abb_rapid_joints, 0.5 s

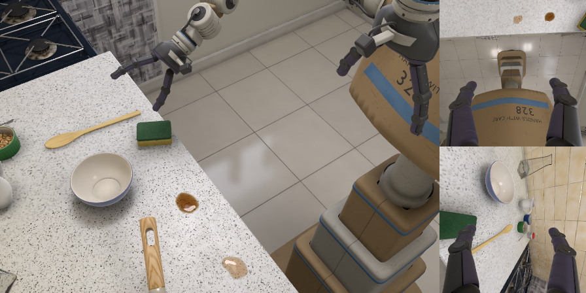R joints -19 88 -2 108 -10 -17 103, 489 -512 1094, 86 2 -52, 51 -21 84, 126, tips 0 -75 146, 0 74 147. L joints 166 -16 -126 75 -25 83 -59, 282 -27 1367, 0 0 -100, 0 -100 0, 126, tips 0 75 146, 0 -74 147. Torso joints 629. Camera 733 207 1805, -35 -51 -79, -83 56 1
T_ROB_R: MoveAbsJ [-18.6,87.7,-2.1,108.4,-10.5,-17.5,103.0], vmax, fine, tool0;
T_ROB_R: g_MoveTo 126.1;
T_ROB_R: Set_thumb [0.0,-74.5,146.1];
T_ROB_R: Set_index [0.0,73.8,146.7];
T_ROB_L: MoveAbsJ [165.5,-15.9,-125.9,74.6,-24.8,83.4,-59.0], vmax, fine, tool0;
T_ROB_L: g_MoveTo 126.1;
T_ROB_L: Set_thumb [0.0,74.6,146.0];
T_ROB_L: Set_index [0.0,-74.1,146.5];
Set_torso [629.4];

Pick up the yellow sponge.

T_ROB_R: MoveAbsJ [-10.7,61.0,-19.1,114.5,21.5,-47.5,130.5], vmax, fine, tool0;
T_ROB_R: Set_thumb [0.0,-74.4,146.1];
T_ROB_R: Set_index [0.0,73.6,146.8];
T_ROB_L: MoveAbsJ [165.5,-16.1,-126.1,74.3,-24.7,83.6,-59.1], vmax, fine, tool0;
